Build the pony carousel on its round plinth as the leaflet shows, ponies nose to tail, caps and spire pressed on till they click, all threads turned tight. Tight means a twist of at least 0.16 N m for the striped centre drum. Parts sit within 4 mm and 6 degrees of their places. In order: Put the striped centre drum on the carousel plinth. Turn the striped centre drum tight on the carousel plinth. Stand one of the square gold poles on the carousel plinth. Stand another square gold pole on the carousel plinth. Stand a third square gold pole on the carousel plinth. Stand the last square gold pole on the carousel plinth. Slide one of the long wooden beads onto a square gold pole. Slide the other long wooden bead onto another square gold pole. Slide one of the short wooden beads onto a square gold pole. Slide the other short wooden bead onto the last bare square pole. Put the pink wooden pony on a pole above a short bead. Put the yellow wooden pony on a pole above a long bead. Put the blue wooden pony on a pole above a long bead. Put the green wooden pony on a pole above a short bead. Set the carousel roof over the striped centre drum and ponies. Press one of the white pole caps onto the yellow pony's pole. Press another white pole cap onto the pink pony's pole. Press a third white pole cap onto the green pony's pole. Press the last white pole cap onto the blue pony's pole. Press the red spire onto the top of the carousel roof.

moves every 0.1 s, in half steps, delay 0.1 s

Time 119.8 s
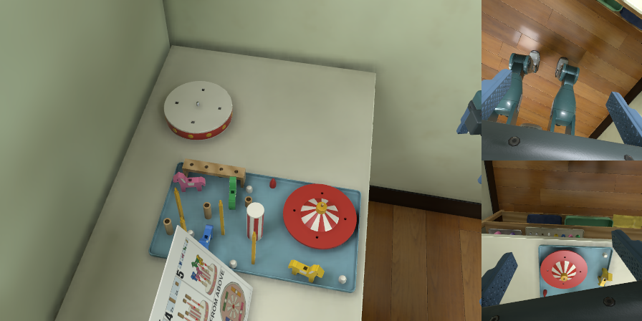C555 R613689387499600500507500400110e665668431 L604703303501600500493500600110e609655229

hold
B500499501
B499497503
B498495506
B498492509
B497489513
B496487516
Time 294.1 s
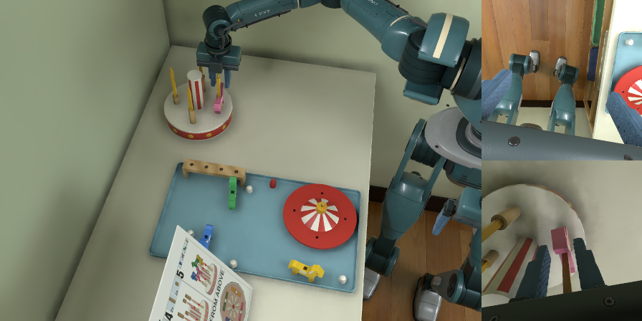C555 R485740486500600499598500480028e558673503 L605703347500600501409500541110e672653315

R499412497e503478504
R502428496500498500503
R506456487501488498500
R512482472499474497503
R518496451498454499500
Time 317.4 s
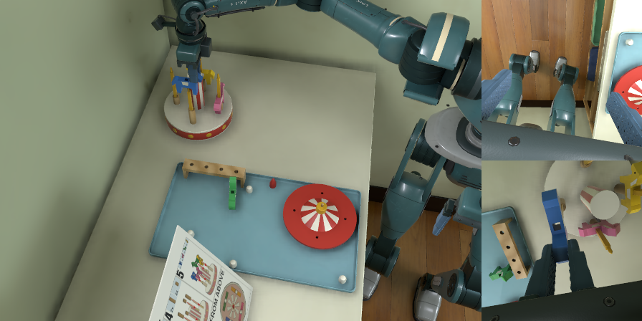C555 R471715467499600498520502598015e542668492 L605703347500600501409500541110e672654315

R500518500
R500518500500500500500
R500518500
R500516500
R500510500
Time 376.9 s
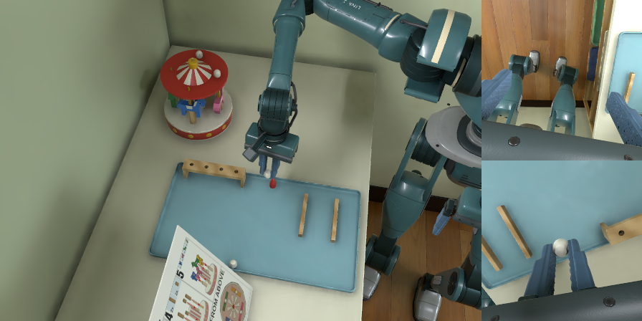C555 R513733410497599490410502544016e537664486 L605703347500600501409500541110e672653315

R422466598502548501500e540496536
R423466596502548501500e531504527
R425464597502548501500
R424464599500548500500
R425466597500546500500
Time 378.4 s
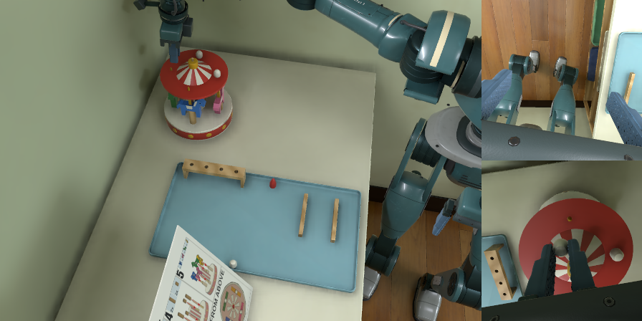C555 R456713484491600498514503599016e536663485 L605703347500600501409500541110e672653315

R491524509502504501500
hold
hold
hold
R500502500
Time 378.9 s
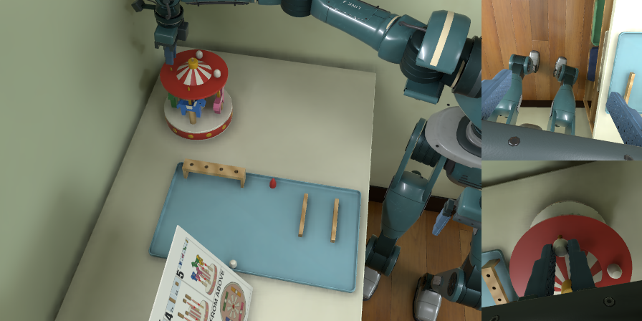C555 R453718487491600500519502598016e533664483 L605703347500600501409500541110e672653315

R499508497
R499510497
R499512497
R499510497497500501500
R499510497
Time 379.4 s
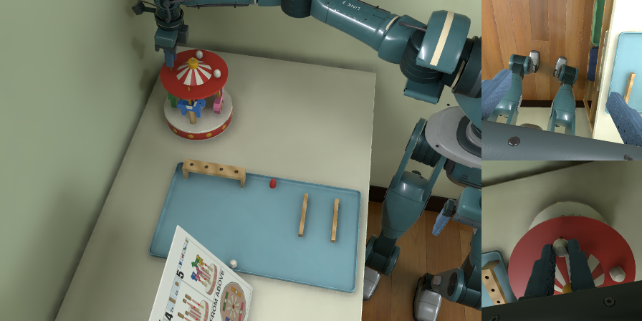C555 R453721487491600499519502598016e533664482 L605703347500600501409500541110e672653315

R500510500
R500510500
R500512500
R500512500
R500510500
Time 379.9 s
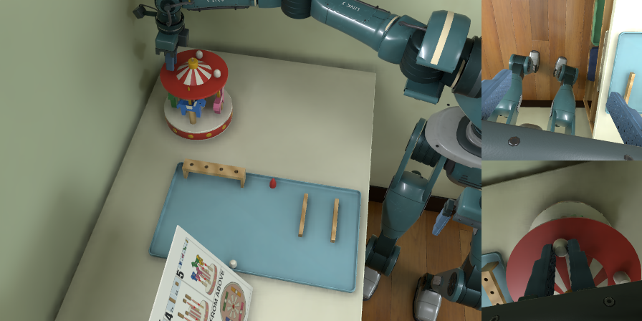C555 R453724486490600498519503598016e533665482 L605703347500600501409500541110e672653315

R500510500
R500510500
R500512500
R500512500
R500514500
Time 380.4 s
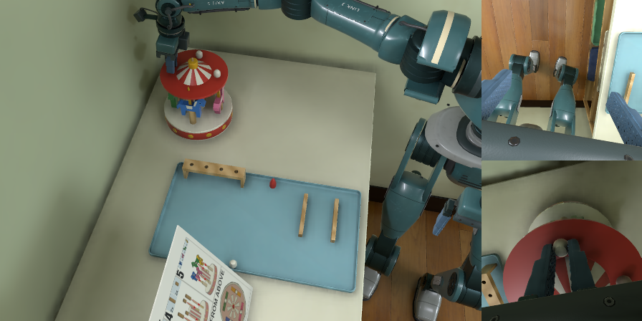C555 R453726486490599499519503598016e533665482 L605703347500600501409500541110e672653315

R500518500
R500522500
R500524500
R498524499
R497504501
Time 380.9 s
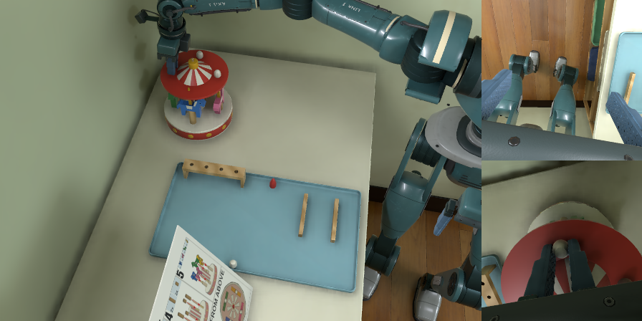C555 R453727486489599499519503598017e533666482 L605703346500600501409500541110e672653315

hold
hold
hold
hold
hold
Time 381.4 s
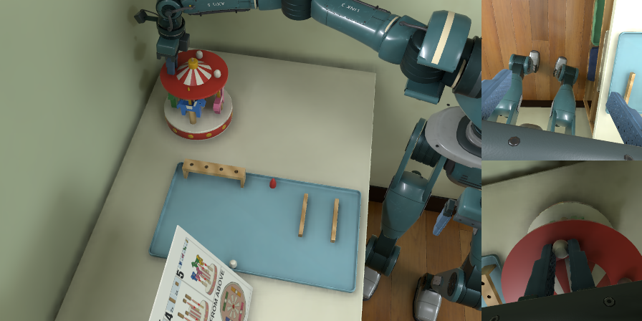C555 R453727486490599499519503598016e533666482 L605703347500600501409500541110e672653315

R500502500
hold
hold
hold
R500500500
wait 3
R500500500500500500514
hold
hold
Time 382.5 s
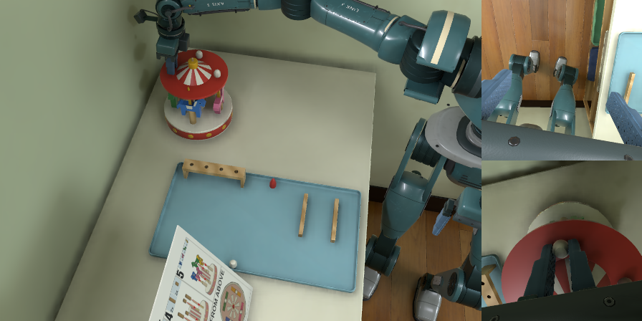C555 R453727486490600499519503598022e533665482 L605703347500600501409500541110e672653315

hold
hold
R500486500
R501466498
R505456485501494503500
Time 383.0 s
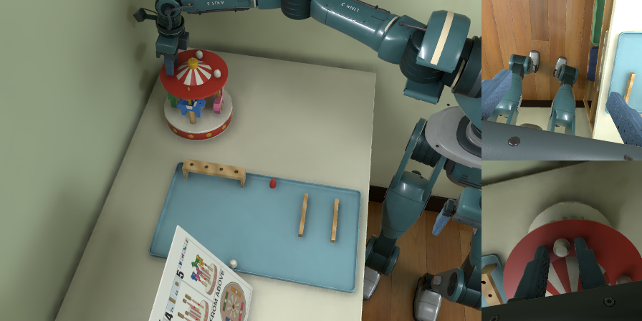C555 R453725486490600499519503598030e533665482 L605703347500600501409500541110e672653315

R508456466501486503497
R515470438501472507500
R526488408501460512500
R534504387500452513500e532504534
R536514377497448514500
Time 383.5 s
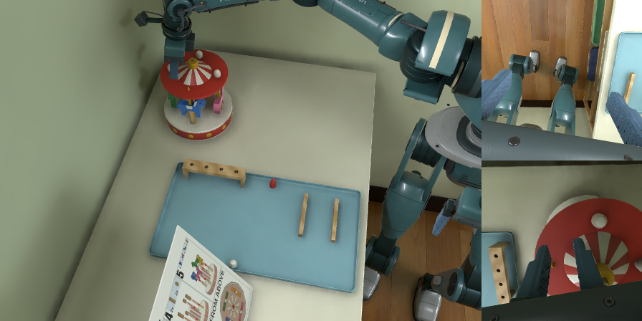C555 R457717471483599497496502600027e539661489 L605703347501600501409500541110e672653315

R538526374496446513500
R539534376494446513500
R537538376492446512500
R540540375492446512500e492516494
R540542375491446513500
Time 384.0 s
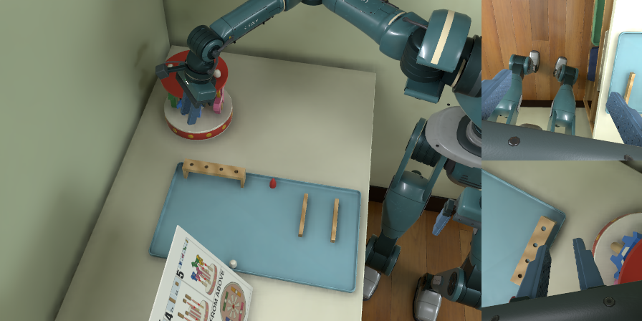C555 R468724438475595483449502586027e542663492 L605703347500600501409500541110e672653315

R539540376489448513500
R541540377488448510500
R543538378487448507500
R544540375486446506500
R543540378486448506500
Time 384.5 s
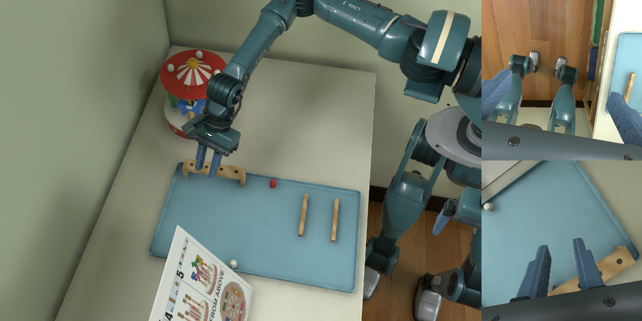C555 R479734405478590462414501551027e535665485 L605703347500600501409500541110e672653315

R544540379486448506500
R545538377484448505500
R542536389485452504500
R536532406488460501500
R524530434491472500500
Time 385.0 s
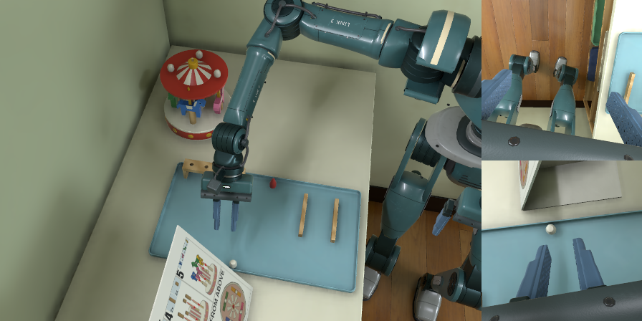C555 R490744373496583444400500507027e524668468 L605703347500600501409500541110e672653315

R514530462493484501500
R507522486497492501500
R502510496
hold
hold
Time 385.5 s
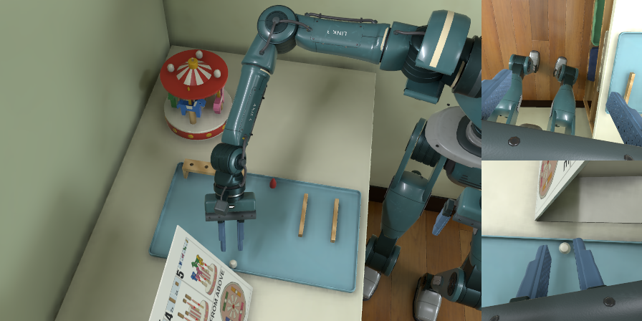C555 R493749366502581441400500496027e520669458 L605703347500600501409500541110e672653315

R503514490500514500500
R504528482500524500500
R504540484498520499500
R502548492498512499500
R501548498
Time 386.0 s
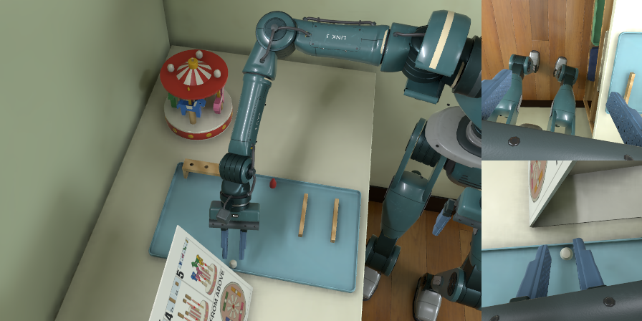C555 R494756363495581441400500509027e519671455 L605703347500600501409500541110e672653315

R500540500
R497530501501500503500
R499522502
R499512502
hold
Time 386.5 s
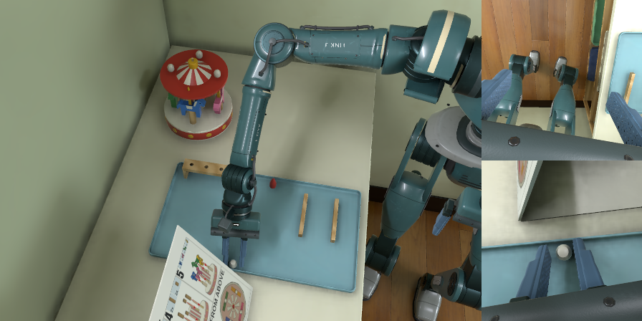C555 R494765363494581442401500510027e518673450 L605703347500600501409500541110e672653315

hold
R500500500500500500473
hold
hold
hold
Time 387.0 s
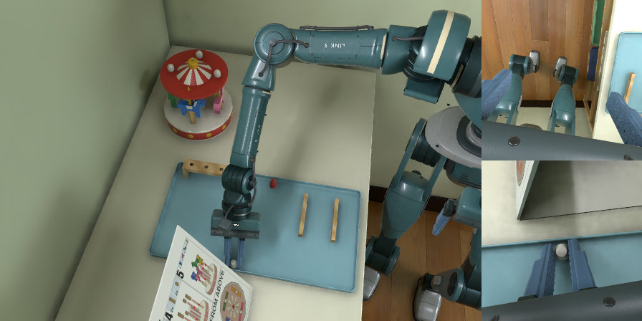C555 R494765363494581442401500510017e518674450 L605703347500600501409500541110e672653315

R501498498
R501488498
R500474500
R500460500
R500450500
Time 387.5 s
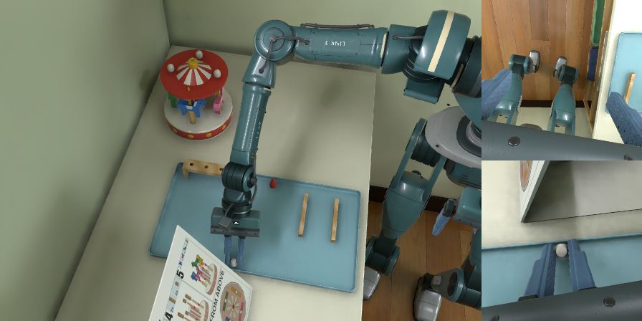C555 R494761363494581442401499510017e518673451 L605703347500600501409500541110e672653315

R500454500
R501466498
R499482497
hold
hold
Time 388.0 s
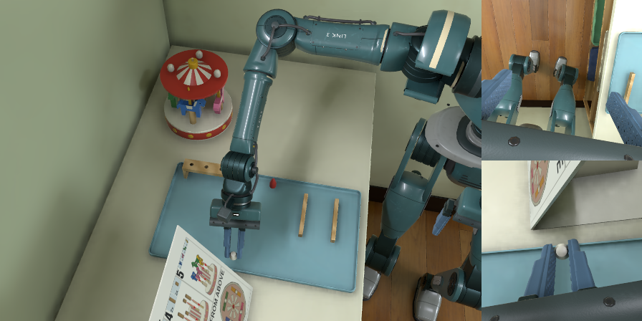C555 R494753363494581442401499510017e520670456 L605703347500600501409500541110e672653315

hold
R500480500
R500454500
R500424500
R501404498501500498500
R498396499
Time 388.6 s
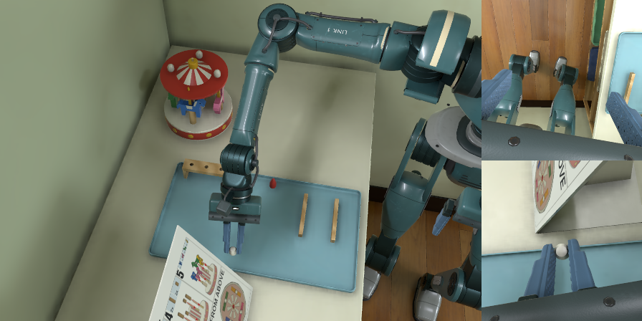C555 R494743363493581442401499510017e521669460 L605703347500600501409500541110e672653315

R497402505
R493424523498502499500e517502533
R487450545e521510544 Le501504498
R479472574500502500500e531514558
R473484596500502500500e540514567
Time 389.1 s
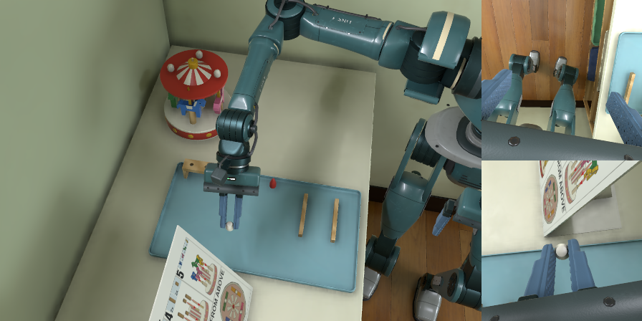C555 R492721368494581442401500511017e525668470 L605703347500600501409500541110e672654315

R468494614
R466492617500502500500
R466492622500504500500
R466492622e550516552
R466492622502504501500e548518544
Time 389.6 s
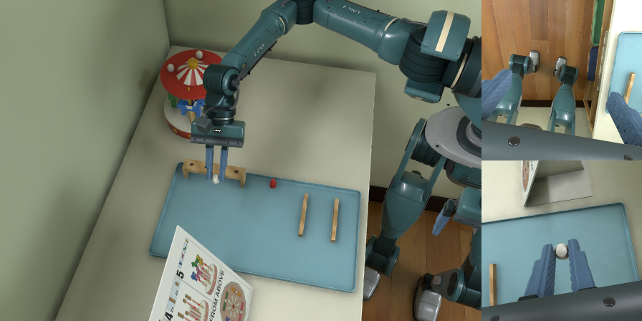C555 R484718397492580441401500513017e537672487 L605703347500600501409500541110e672654315

R467492620e539518533
R465492619500502500500
R465492621500504500500
R467492620
R468492618e510502507
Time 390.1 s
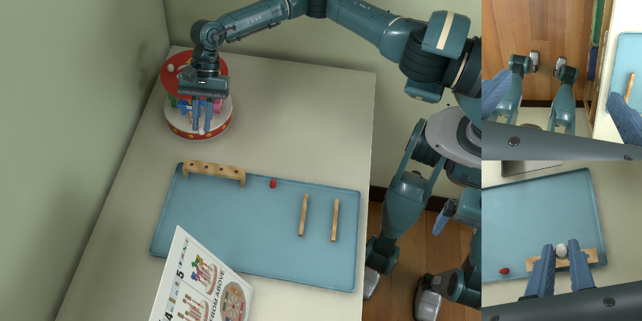C555 R475716430490580441401499516017e548675496 L605703347500600501409500541110e672654315

R467492620501504498500e502504501
R468492614e494500495
R472492598502504501500
R477496578
R486508551
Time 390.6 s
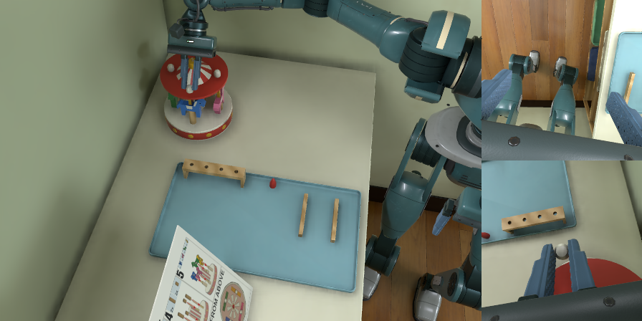C555 R467714460489580441402500518017e548675496 L605703347500600501409500541110e672654315

R493520528
R496516509
hold
hold
hold
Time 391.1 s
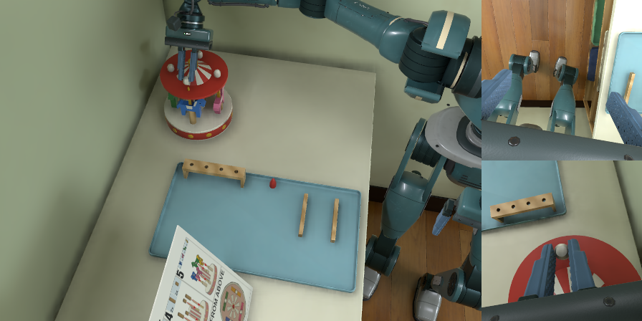C555 R464717467488580441402499519017e546675495 L605703347500600501409500541110e672654315

R502504501
R501508503
R501510503
R502512501500498500500
R502512501
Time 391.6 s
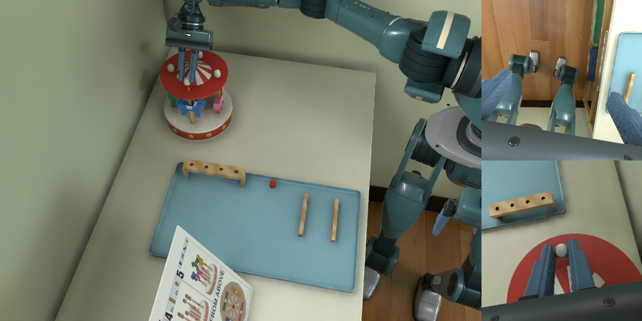C555 R465718467488580441402499519017e546676495 L605703347500600501409500541110e672654315

R500510500
R500510500
R500512500
R500512500
R500512500
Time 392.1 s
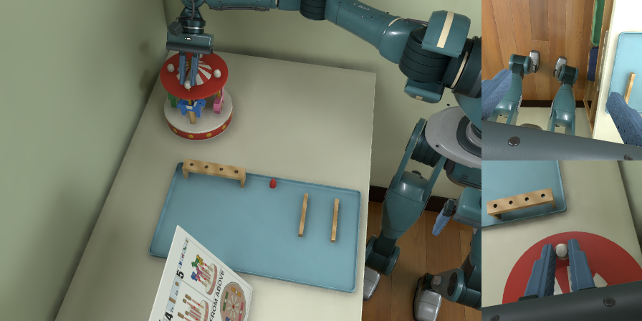C555 R465721467489580441402499518017e546677495 L605703347500600501409500541110e672654315

R500512500
R500512500
R500512500
R502512501
R501516503
